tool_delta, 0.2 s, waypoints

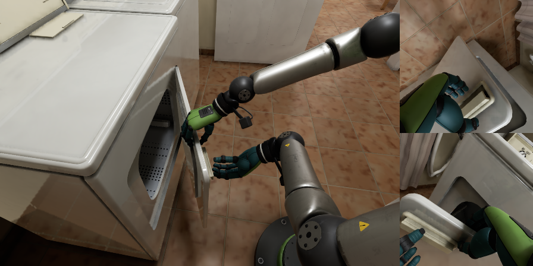R -18 537 425, -17 98 -4, -96 -18 -20, 16, tips 15 30 125, 21 62 126, 4 61 126, -12 63 122, -28 63 109. L 48 570 353, -100 0 5, 0 -100 0, 59, tips 15 -10 124, 21 -86 125, 5 -83 126, -13 -84 122, -28 -83 110. Camera 1250, -1 76 65, 100 1 0

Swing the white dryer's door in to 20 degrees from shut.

R500500500500500500497t500500499i500495500m500499499r500495500l501500500 L518507460500500500504t500503500i500499500m500497500r500498500l500496500
